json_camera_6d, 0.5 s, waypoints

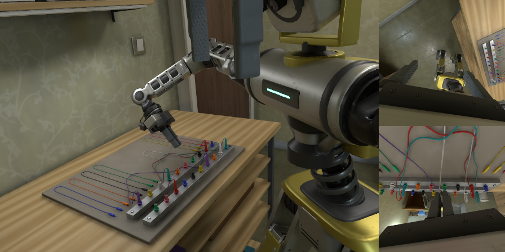R -45 61 1021, 60 79 -13, 43 -18 88, 6. L 31 -72 302, 9 93 36, -29 -32 90, 110. Base. Camera 1312, -10 -93 -36
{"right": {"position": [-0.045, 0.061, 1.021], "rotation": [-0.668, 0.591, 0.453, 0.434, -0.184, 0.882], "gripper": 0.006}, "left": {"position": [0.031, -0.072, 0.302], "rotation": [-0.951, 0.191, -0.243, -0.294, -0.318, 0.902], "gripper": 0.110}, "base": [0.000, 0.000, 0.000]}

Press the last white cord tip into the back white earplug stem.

{"right": {"position": [-0.061, 0.063, 0.963], "rotation": [-0.836, 0.397, -0.378, -0.202, 0.419, 0.885], "gripper": 0.000}, "left": {"position": [0.031, -0.072, 0.302], "rotation": [-0.951, 0.190, -0.243, -0.294, -0.318, 0.901], "gripper": 0.110}, "base": [0.000, 0.000, 0.000]}
